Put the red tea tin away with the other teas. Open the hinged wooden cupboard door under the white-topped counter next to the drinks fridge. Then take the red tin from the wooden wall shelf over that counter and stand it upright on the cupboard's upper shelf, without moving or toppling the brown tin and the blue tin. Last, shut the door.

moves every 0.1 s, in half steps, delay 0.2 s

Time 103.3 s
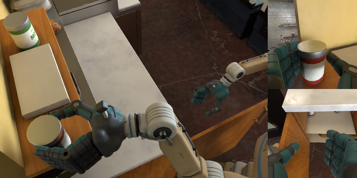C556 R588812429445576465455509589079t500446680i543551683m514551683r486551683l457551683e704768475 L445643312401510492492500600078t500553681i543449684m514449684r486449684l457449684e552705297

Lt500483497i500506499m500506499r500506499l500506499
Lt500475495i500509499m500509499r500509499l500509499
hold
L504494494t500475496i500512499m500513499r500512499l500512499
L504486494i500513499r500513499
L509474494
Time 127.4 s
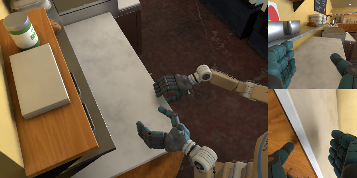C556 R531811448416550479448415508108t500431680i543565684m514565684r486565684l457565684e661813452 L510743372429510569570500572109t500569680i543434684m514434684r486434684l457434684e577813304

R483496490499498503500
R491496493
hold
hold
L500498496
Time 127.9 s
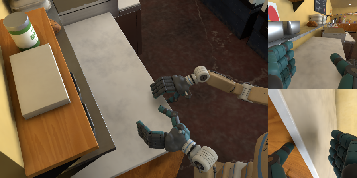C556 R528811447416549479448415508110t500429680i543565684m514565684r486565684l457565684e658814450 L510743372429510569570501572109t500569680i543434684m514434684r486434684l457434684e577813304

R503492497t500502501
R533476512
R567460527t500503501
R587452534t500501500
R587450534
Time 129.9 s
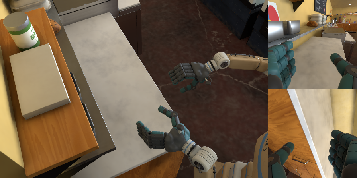C556 R555796459415549479449414508109t500431681i543565684m514565684r486565684l457565684e692783473 L510743372429510569570500572109t500569680i543434684m514434684r486434684l457434684e577813304

hold
hold
hold
hold
hold
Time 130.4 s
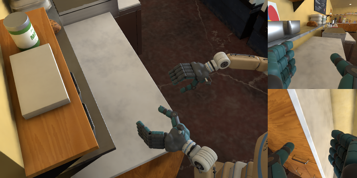C556 R555796459415549479449414508109t500431681i543565684m514565684r486565684l457565684e692783473 L510743372429510569570500572109t500569680i543434684m514434684r486434684l457434684e577813304

done
